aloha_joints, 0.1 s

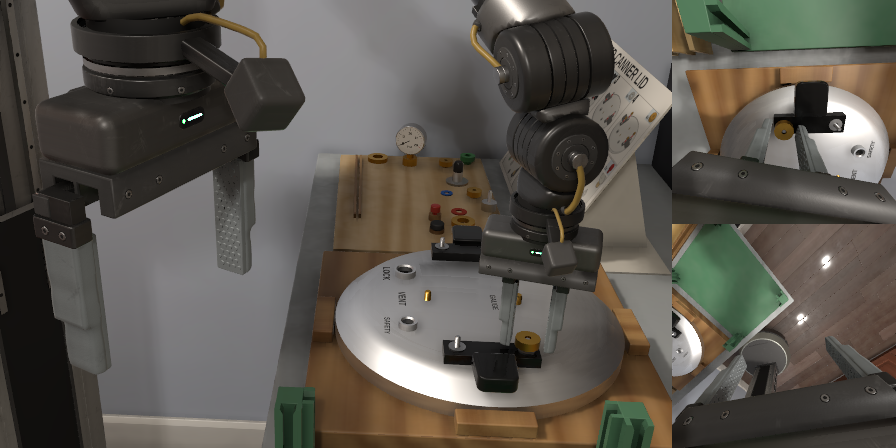R joints 100 44 -113 105 -72 3 150, 502 -329 335, 0 0 -100, 0 -100 0, 110. L joints 70 -6 -120 32 -57 11 -121, 598 94 106, 0 0 -100, -98 -21 0, 33. Torso joints 946. Base. Camera 777 -625 567, -45 78 -43, 86 50 2
[1.216, -0.108, -2.096, 0.566, -1.003, 0.188, -2.103, 0.30, 1.747, 0.768, -1.979, 1.839, -1.263, 0.048, 2.623, 1.00, 0.946, 0.000, 0.000, 0.000]

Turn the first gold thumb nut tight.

[1.179, -0.109, -1.936, 0.489, -1.074, 0.080, -1.730, 0.30, 1.747, 0.768, -1.979, 1.839, -1.263, 0.048, 2.624, 1.00, 0.946, 0.000, 0.000, 0.000]
